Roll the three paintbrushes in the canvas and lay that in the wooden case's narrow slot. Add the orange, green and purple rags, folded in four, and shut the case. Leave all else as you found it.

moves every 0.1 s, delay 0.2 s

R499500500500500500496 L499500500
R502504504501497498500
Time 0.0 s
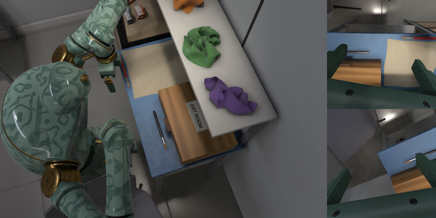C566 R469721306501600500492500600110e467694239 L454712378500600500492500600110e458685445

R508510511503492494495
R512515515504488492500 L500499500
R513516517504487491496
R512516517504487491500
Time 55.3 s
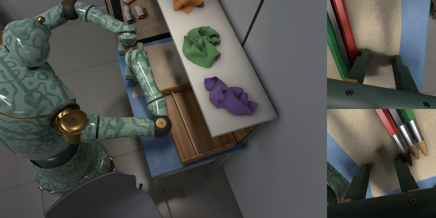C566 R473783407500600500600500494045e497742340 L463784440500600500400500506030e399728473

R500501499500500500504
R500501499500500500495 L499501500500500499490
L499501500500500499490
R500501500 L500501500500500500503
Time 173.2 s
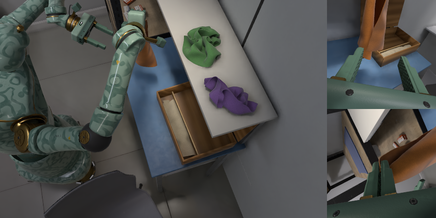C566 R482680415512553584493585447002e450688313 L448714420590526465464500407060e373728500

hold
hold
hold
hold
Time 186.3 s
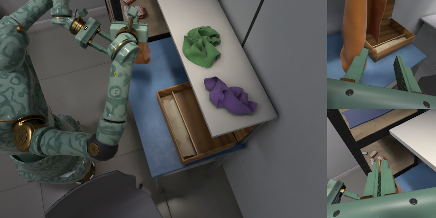C566 R476674414508538592600500491002e454697308 L451718414585533460458500409045e377727497

R505499507500507500500 L506501498500493500500
R503499504 L503500499500496500500
R500499501 L500500499500498500500
R499499500
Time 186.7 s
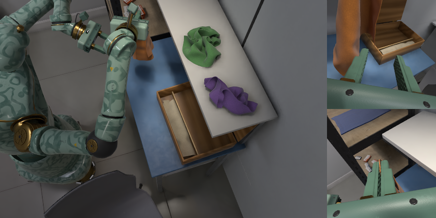C566 R478674418517537591598500481002e453695310 L454718413589534470468500405045e382723494

hold
hold
hold
hold
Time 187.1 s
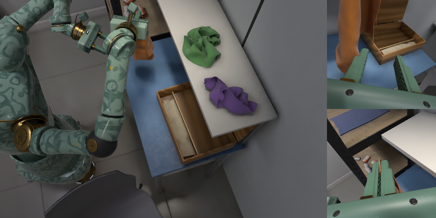C566 R478674418518537591598500481002e453695310 L454718413589534471469500405045e382723493

hold
hold
hold
hold
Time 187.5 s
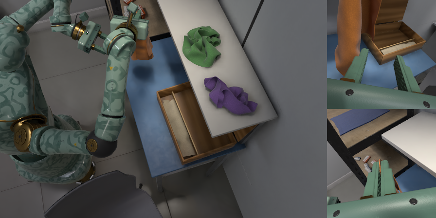C566 R478674418517537591598500481002e453695310 L454718413589534471469500405045e382723493

hold
hold
hold
hold
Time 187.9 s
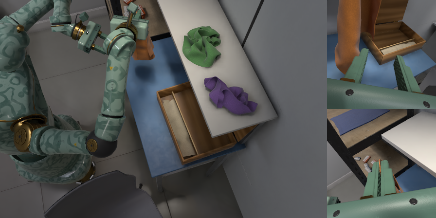C566 R478674418517537591598500481002e453695310 L454718413589534471469500405045e382723493

hold
hold
hold
hold
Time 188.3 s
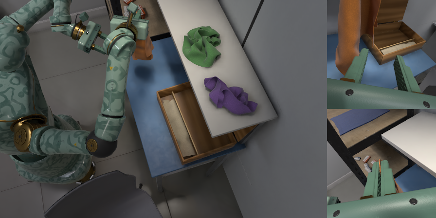C566 R478674418517537591598500481002e453695310 L454718413589534471469500405045e382723493

hold
hold
hold
hold
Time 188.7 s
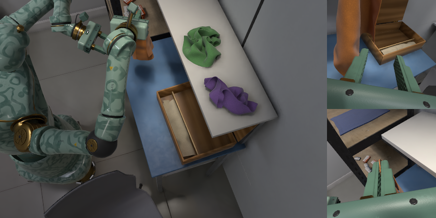C566 R478674418517537591598500481002e453695310 L454718413589534471469500405045e382723493

hold
hold
hold
hold
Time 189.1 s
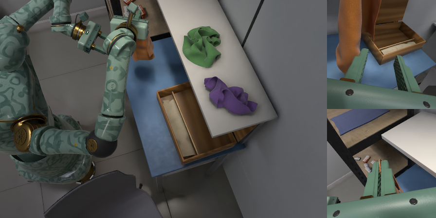C566 R478674418517537591598500481002e453695310 L454718413589534471469500405045e382723493

hold
hold
hold
hold
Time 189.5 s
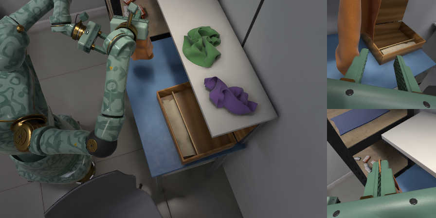C566 R478674418517537591598500481002e453695310 L454718413589534471469500405045e382723493

hold
hold
hold
hold
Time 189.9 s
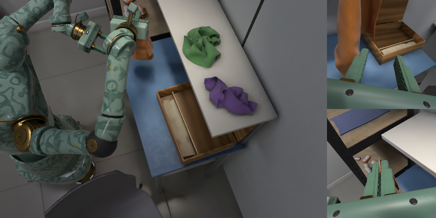C566 R478674418517537591598500481002e453695310 L454718413589534471469500405045e382723493

hold
hold
hold
hold
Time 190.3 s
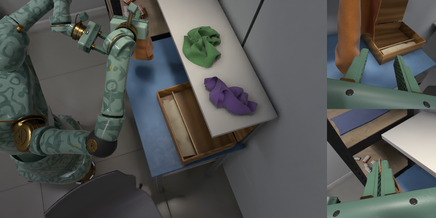C566 R478674418517537591598500481002e453695310 L454718413589534471469500405045e382723493

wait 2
L507505500499502498495
L514510501499504496489e499518502
L518513501498505495500e498523502
L517512501498505494495
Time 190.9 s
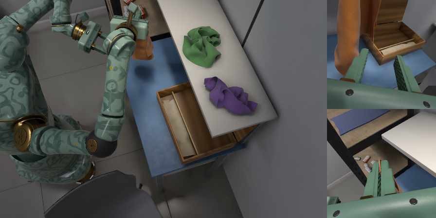C566 R478674418517537591598500481002e453695310 L455719413589533470468500405041e382724493

L516512500498505494500
L517512500498504495500
L518509497498503497500
L518506493
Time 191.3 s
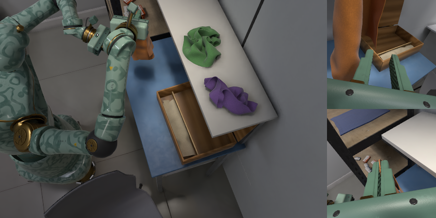C566 R478674418518537591598500481002e453695310 L462724413589526463461500408029e382734494

L518504491
L519504491
L519504491
L517504492
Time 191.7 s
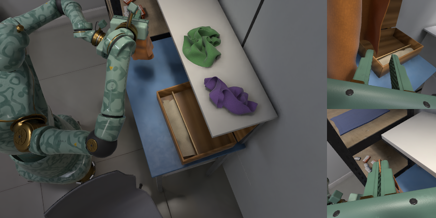C566 R478674418518537591598500481002e453695310 L470727411589523460459500409029e385739490

L510502495
hold
hold
hold
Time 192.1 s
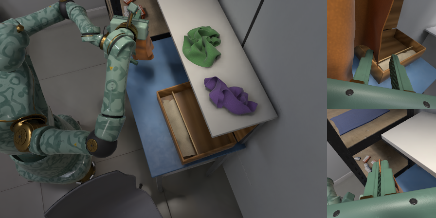C566 R479674418518537591598500481002e453695310 L477729408589523460459500409029e389740485

L499499500501500500471
hold
hold
hold
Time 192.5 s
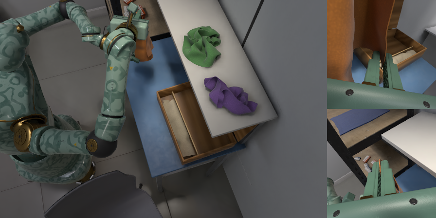C566 R479674418517537591598500481002e453695310 L477729408589523460459500409002e389740485

hold
hold
hold
hold
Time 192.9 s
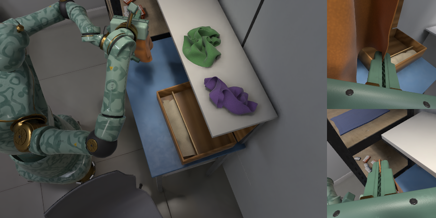C566 R479674418517537591598500481002e453695310 L477729408589523460459500409002e389740485

hold
hold
hold
hold
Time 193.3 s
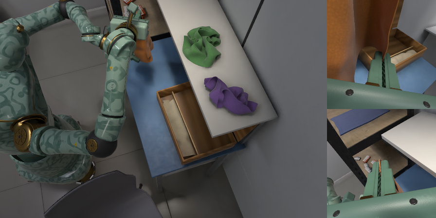C566 R479674418517537591598500481002e453695310 L477729408589523460459500409002e389740485

hold
hold
hold
hold
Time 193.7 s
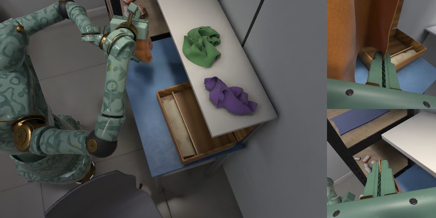C566 R479674418517537591598500481002e453695310 L477729408589523460459500409002e389740485

hold
R499505499500503506500 L494498499501498504500
R500510499501506512500 L489497499502496508500
R500513499502507515500 L487495498503495510500
R499513499502506515500 L487496498504496510500e504470498
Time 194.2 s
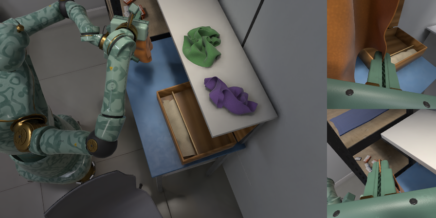C566 R479676418518538591597506478002e453695310 L476729408589526462461500408002e389739485

R499514499502506514500 L486496499504496511500
R500513499502506514500 L486495499504495511500
R499512499501506515500 L486495498503495511500
R500513499501506515500 L487496499503496510500
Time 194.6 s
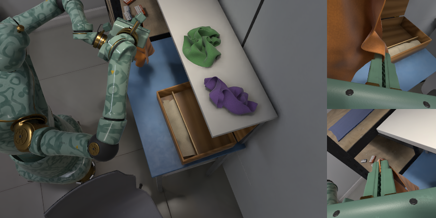C566 R479682417518538590592526470002e454698308 L470727407586541469467499406002e391727485

R499513499502506515500 L486496500503496510500
R499513499502506514500 L486495499504496510500
R499512499502506514500 L486495498504495511500
R500513499501506515500 L486495498503495511500
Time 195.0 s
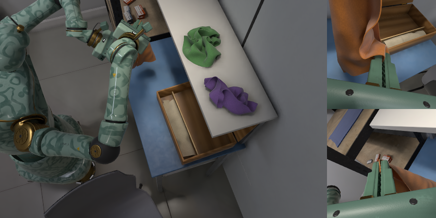C566 R479687417517540590581546464002e455700307 L465726407580555476473499404002e391717483

R501514500502506514500 L486496499502494511500
R502516500502506513500e501506494 L486498498501492511500
R503517499502506513500e501506495 L487498497500491511500
R504517498502505514500e501507495 L487498496499491512500
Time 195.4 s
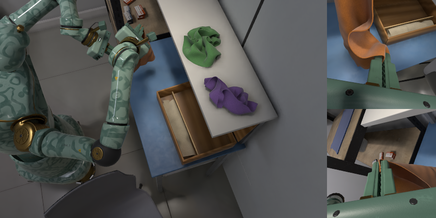C566 R479693417517541590566563459002e455703305 L459724406572567485480499402002e392708479

R504518499502505514500e502510496 L487498497499491512500
R504517500502505513500 L486498497500491511500
R503517499502505513500 L486498497500491511500
R503517499502505514500 L486498497499491512500
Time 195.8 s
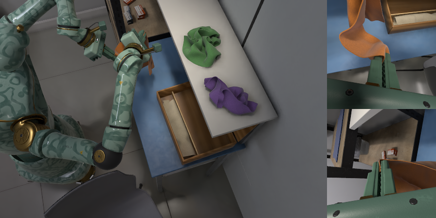C566 R481701417516541590549576457002e456706303 L454724405561579493493496400002e393701473

R504517499502506513500 L487497496499491512500
R504517500502506513500 L486497496500491511500
R504516500502505513500 L486497496500491511500
R503517499502505514500 L486497497500492511500
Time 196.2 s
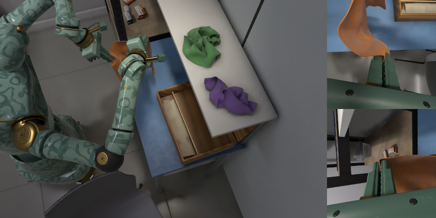C566 R483708417515541590530585456002e456710302 L448723404548588499507495400002e393695468

R504517499502505514500 L486498497499492512500
R504517499502505513500 L485498496499491512500
R503517500502505513500 L485497496500491511500
R503516500502505512500 L486497496500492510500
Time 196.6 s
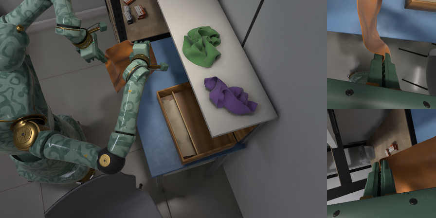C566 R485716416513541590509590458002e457715301 L442722402532595504520497402002e394691463

R501510499501504508500 L491498497500495507500
L496499499
R499499500
hold
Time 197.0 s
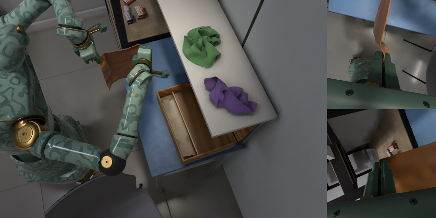C566 R486721416513541590494591460002e457718301 L438721401520598506529500404002e394688458

hold
hold
hold
hold
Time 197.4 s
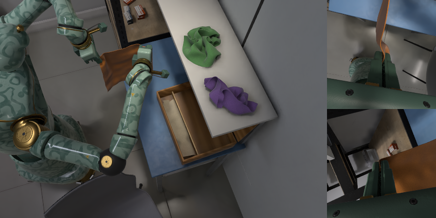C566 R486721417513541590494591460002e457718301 L438721401520598506529500404002e394688458

hold
hold
hold
hold
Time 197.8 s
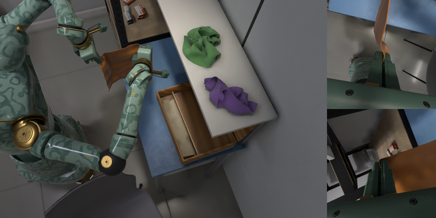C566 R486721417513541590494591460002e457718301 L438721401520598506529500404002e394688458

hold
hold
hold
hold
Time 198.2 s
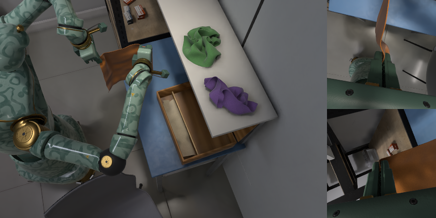C566 R486721417513541590494591460002e457718301 L438721401520598506529500404002e394688458

hold
hold
hold
hold
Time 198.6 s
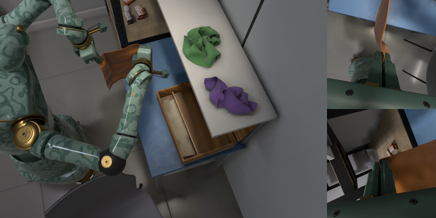C566 R486721417513541590494591460002e457718301 L438721401520598506529500404002e394688458

hold
hold
hold
hold
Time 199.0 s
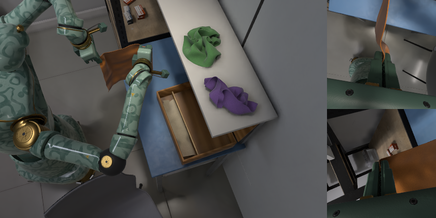C566 R486721417513541590494591460002e457718301 L438721401520598506529500404002e394688458

hold
hold
hold
R505500499 L505500499500499500500
R510501499501501500500 L510502499
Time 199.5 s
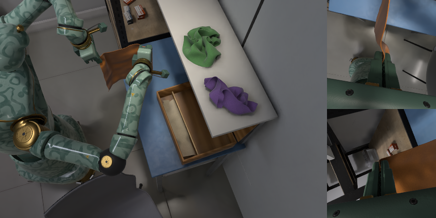C566 R486721417513541590494591460002e457718301 L438721401520598506529500404002e394688458

R513502499502502500500 L513503499
R513503499502503500500 L512502499
R513502499 L512501499
R513501499501502500500 L512502499
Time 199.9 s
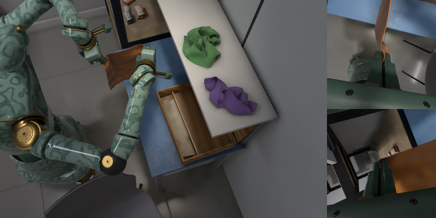C566 R490722416515539591494592461002e458719301 L442722401519598506529500404002e395689457

R513502499501502500500 L512502499
R513502499501503500500 L512502498
R513501499501503500500 L512502498
R513501499501502499500 L512502499
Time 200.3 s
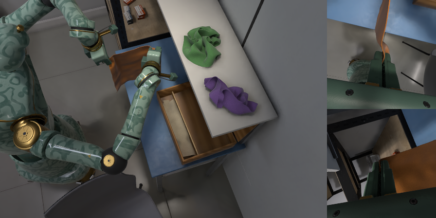C566 R496723416517538591492592462002e458720302 L447723400519598506529500404002e396689454

R513502499502502499500 L512502499
R512502499 L511502500
R506502503500501500500 L506502503
R499502507 L500502507
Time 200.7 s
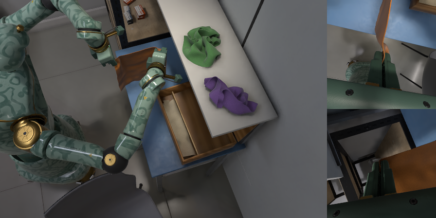C566 R502724415520536591492593465002e459722303 L453724400519598506529500404002e398690450

R495502510498500500500 L496502509
R495502509 L495502509
R496502508499499501500 L496501509
R496503509499499501500 L496502510
